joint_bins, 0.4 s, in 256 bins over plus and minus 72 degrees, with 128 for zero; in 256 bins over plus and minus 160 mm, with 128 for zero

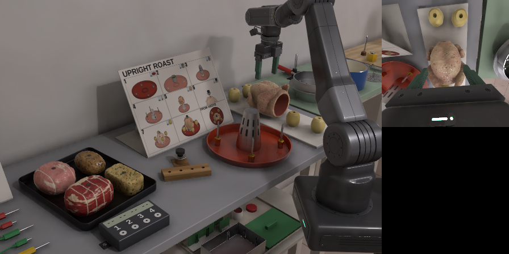R joints 71 48 55 0 77 156, 206 -614 172, 0 0 -100, -73 -69 0, 89. Torso joints 502. Camera 485 1054 763, 0 -89 -45, -100 -2 2

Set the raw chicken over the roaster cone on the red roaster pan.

128 128 128 128 127 128 255 128
